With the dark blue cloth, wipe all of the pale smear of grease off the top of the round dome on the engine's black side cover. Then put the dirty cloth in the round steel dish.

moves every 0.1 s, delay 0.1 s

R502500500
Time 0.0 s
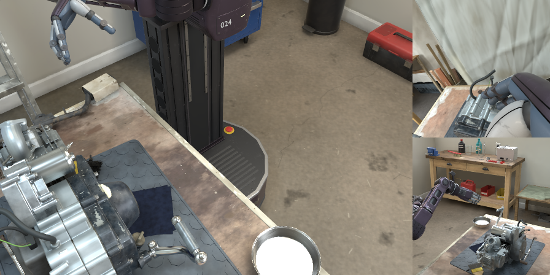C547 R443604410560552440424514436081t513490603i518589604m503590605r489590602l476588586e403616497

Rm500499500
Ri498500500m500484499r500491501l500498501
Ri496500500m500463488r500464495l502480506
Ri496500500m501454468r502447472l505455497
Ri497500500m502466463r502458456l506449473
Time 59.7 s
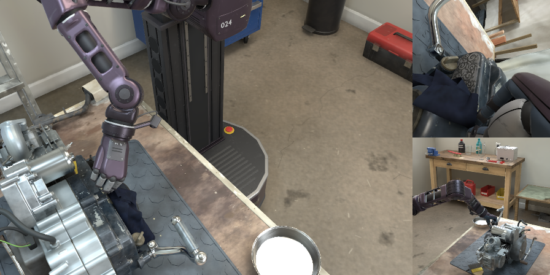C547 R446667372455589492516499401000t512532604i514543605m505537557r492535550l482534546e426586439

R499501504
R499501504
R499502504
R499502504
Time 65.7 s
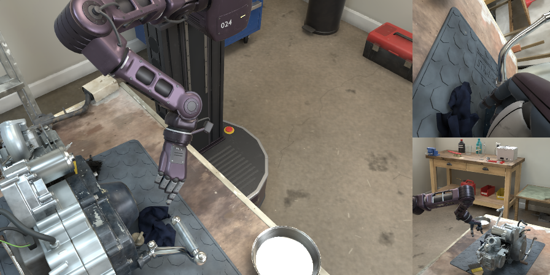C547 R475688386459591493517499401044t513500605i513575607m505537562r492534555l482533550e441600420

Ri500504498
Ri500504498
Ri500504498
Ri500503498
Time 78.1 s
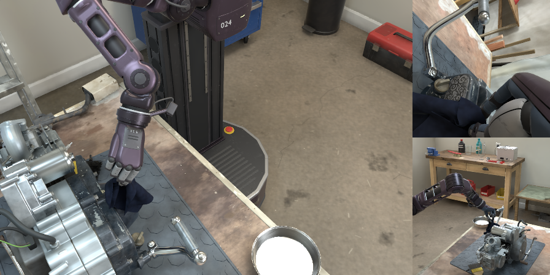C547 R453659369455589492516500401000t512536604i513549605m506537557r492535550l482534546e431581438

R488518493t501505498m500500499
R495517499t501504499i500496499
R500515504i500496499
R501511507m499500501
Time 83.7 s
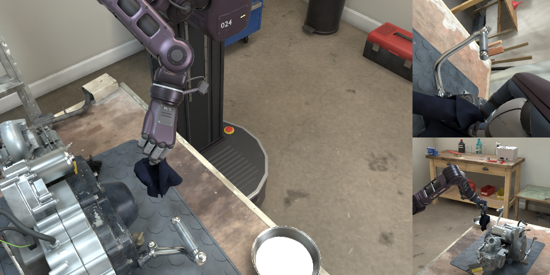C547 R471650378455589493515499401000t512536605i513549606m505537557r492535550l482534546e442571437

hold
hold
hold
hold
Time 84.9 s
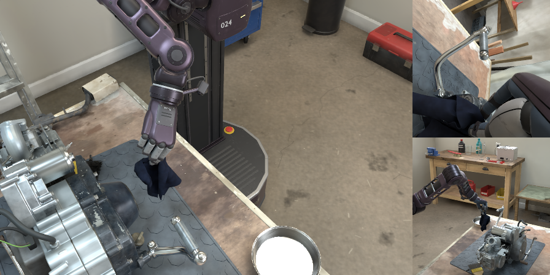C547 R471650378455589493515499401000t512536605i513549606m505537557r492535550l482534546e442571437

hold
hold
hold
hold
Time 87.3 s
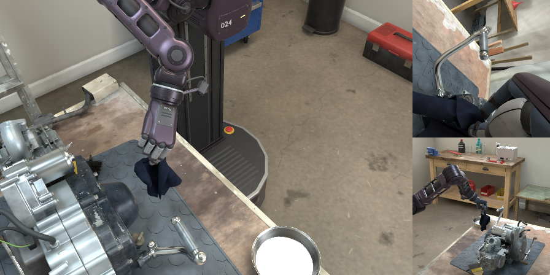C547 R471650378455589493515499401000t512536605i513549606m505537557r492535550l482534546e442571437

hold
R512500498498498498500
R525501495497497495500
R538502492495496492500
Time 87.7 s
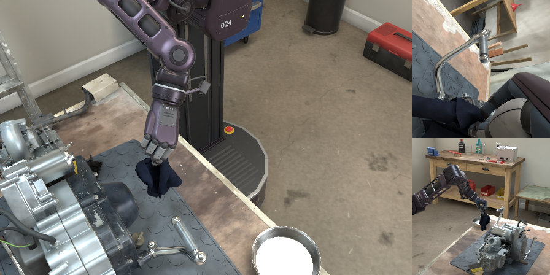C547 R477650376459591489518496402000t512536605i513549606m505537557r492535550l482534546e443572436

R546502490493495489500
R553504488492494487500
R556505486492494487500
R557507483492494487500
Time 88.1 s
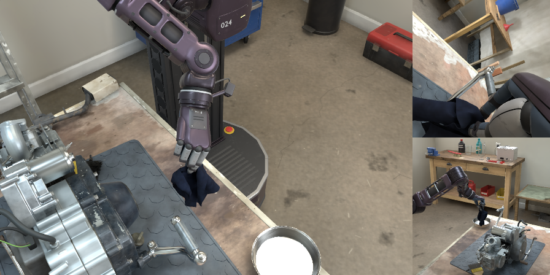C547 R495652372473594479523485404000t512537605i513549606m505537557r492535550l482534546e450576428

R556509482492494487500t501507498i501493498
R553511481492494488500i501492498m500500499
R551512480493494489500t501508497i501491497r500500499
R549513479493495489500m500501498l500501499
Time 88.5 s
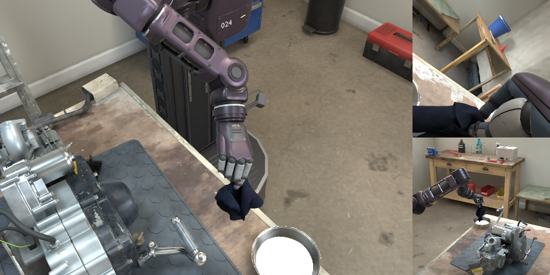C547 R517656364490594468527472408000t512537605i513549606m505537557r492535550l482534546e462582419

R547514478493495490500
R542514479494495491500
R537512482495496492500
R528509486496497493500
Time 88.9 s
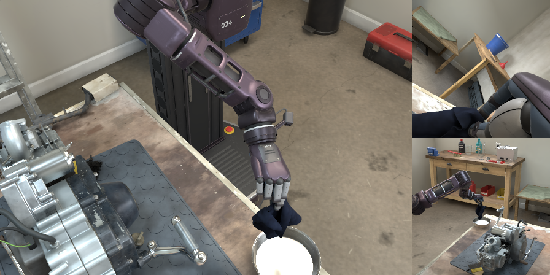C547 R534661355503592461528462412000t512537604i513549606m505538555r492535549l482535545e474590413

R521506490496498495500
R511503495
R504500499499499499500t501506498i501494498
Rt501506499m500499501l501499501
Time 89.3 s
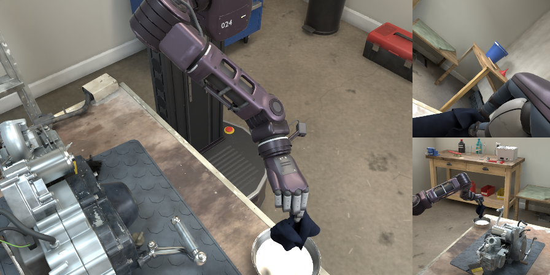C547 R540663352508591459528458413000t512537604i513549606m505538555r492535549l482535545e478594411

Rr500500501
hold
Rm500500501
hold
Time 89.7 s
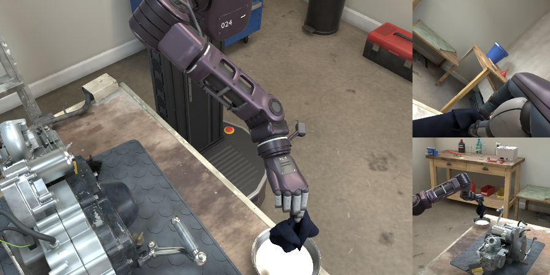C547 R540663352508591459528458414000t512537605i513550606m505537557r492535550l482534546e478594411

R500499502
hold
hold
hold
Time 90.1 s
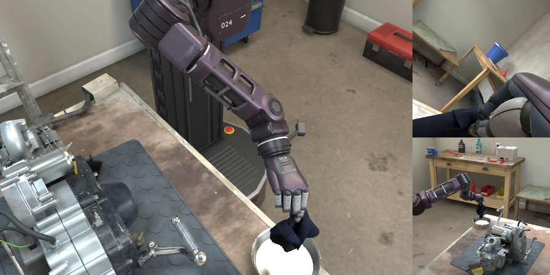C547 R540663352508591459528458414000t512537605i513550606m505537557r492535550l482534546e478594411

hold
R500500501
R500504501e499505500
R500511501e499512500
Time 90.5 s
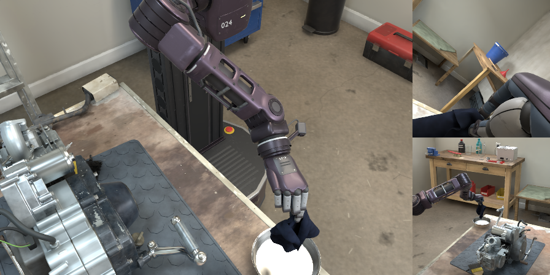C547 R540664352508591459528458414000t512537605i513550606m505537557r492535550l482534546e478595411

R500518501e499519500
R500524501e500524499
R500527502e501526499
R500526502e500526499
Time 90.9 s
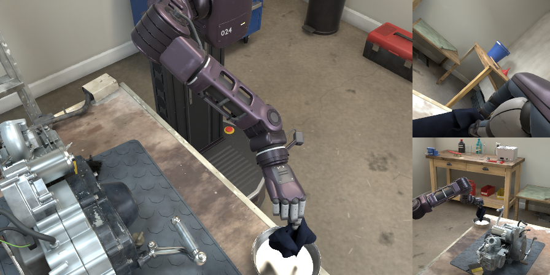C547 R540674352508591459528458413000t512537605i513550606m505537557r492535550l482534546e478603411

R500523501e500524500
R500523501e500524500
R500522501e500524500
R501522501e499524500
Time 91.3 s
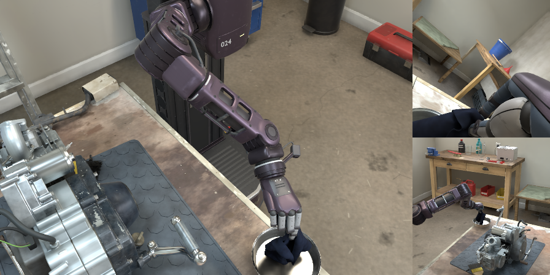C547 R540683352508591459528458414000t512537605i513550606m505537557r492535550l482534546e478613411

R501521501e499524500
R500523501e499524500
R500522502e499523500
R500519502e499521501
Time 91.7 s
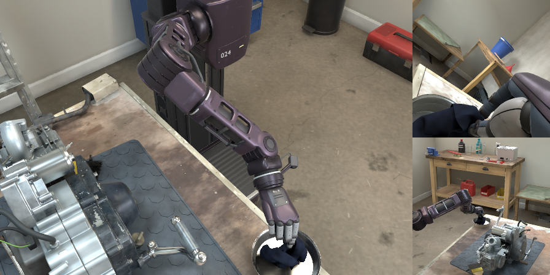C547 R540692352508591459528458414000t512537605i513550606m505537557r492535550l482534546e478622411

R500511501e498515501
hold
hold
hold
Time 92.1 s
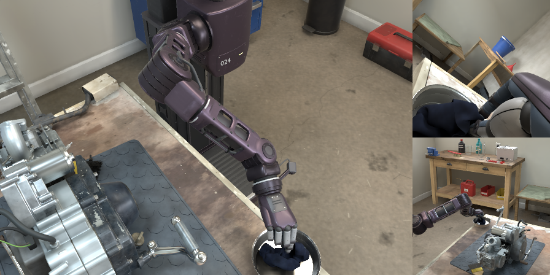C547 R540695352508591459528458414000t512537605i513550606m505537557r492535550l482534546e478626411

hold
hold
R500508501
R500515501t501499499i500498499m500500501r500500501l500500501
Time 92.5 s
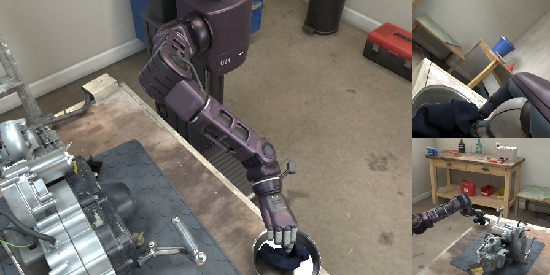C547 R540697352508591459528458413000t512537605i513550606m505537557r492535550l482534546e478626411

R500516501t501485501i500509500m500500502r500500502l500499502
R501512501t501474500i500518500m500501503l500498503
R501508501t500475500i499519500m500500502r500500502
Rt500484499m500500502l500500502
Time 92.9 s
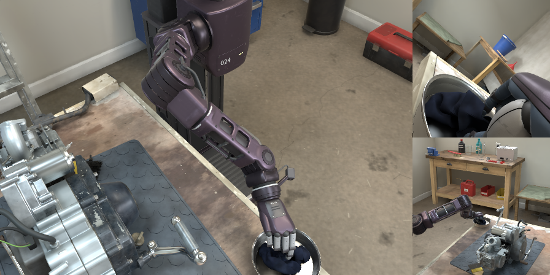C547 R540701352508591459528458414023t513516606i513565606m505537560r492535552l482532548e479630410

R500498501m500499503r500500502
R500493502
R499483502m500500501
R499472503r500499501
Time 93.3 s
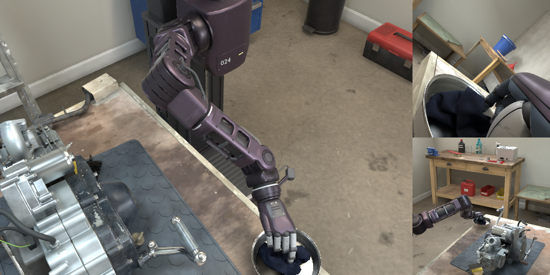C547 R540699352508591459528458414032t512509605i512570606m505537563r492535554l482532550e479628410

R498462506
R496455510e482477511
R495450513e475480512
R494450515e476479513
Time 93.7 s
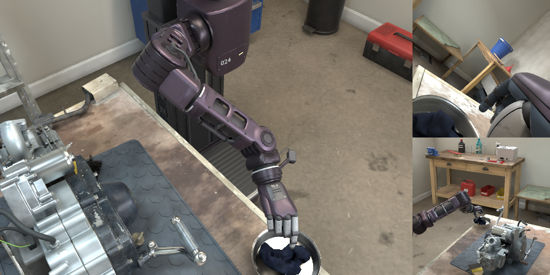C547 R538682356508591459528458414032t513509605i512570606m505537562r492534555l482532550e472619414

R494456515e481479514
R495464513e484485511
R497479509e489494506
hold
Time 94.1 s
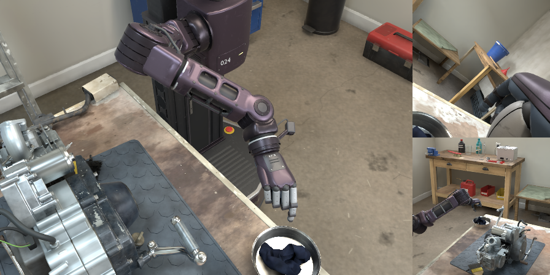C547 R536668360508591459528458414032t513509605i512570606m505537562r492534555l482532550e465613419

hold
hold
hold
R500499501
